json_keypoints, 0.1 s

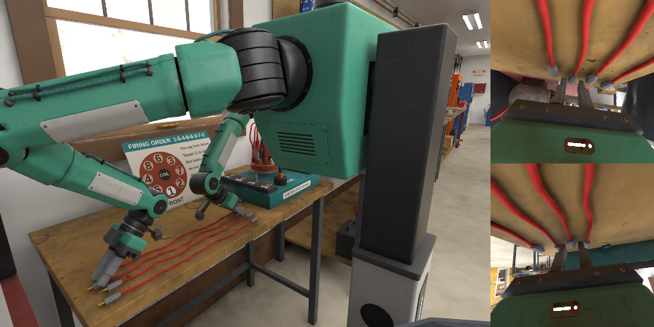R 401 -43 23, -1 -71 -71, 100 0 0, 23. L 400 438 24, 0 71 -70, -100 0 -1, 23. Base. Camera -236 604 446, 66 -71 -26, -74 -67 -3
{"right": {"points": [402.2, 42.1, 107.9, 379.8, -42.8, 23.4, 423.0, -43.0, 23.2]}, "left": {"points": [399.3, 352.2, 108.4, 378.5, 437.7, 24.1, 421.1, 437.8, 24.4]}, "base": [0.0, 0.0, 0.000]}

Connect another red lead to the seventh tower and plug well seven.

{"right": {"points": [402.2, 42.4, 103.1, 379.9, -42.5, 18.4, 423.1, -42.7, 18.2]}, "left": {"points": [399.7, 352.8, 103.8, 379.2, 438.1, 19.2, 421.8, 438.1, 19.6]}}
